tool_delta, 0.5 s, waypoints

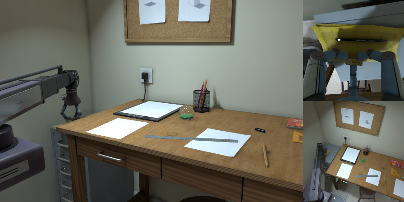R -450 450 1492, 0 100 0, 93 0 36, 27, tips 0 -23 132, 18 10 131, -19 10 132. Camera 1112, 0 23 97, 100 2 0

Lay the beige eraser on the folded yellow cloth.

R500500531499500500485t500503499i496498498m505496497
